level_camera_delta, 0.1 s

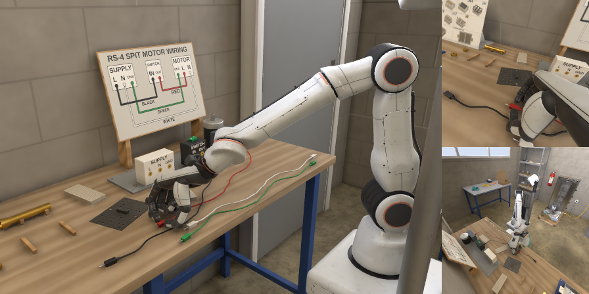R -165 559 870, -28 91 -32, -76 0 66, 7, tips 25 46 154, 25 87 156, 9 62 105, -14 57 94, -31 56 84. Base. Camera 1407, 0 36 93, 100 1 0

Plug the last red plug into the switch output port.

R501504500500500500494t499504501i500495501m500500500r500500500l501500500
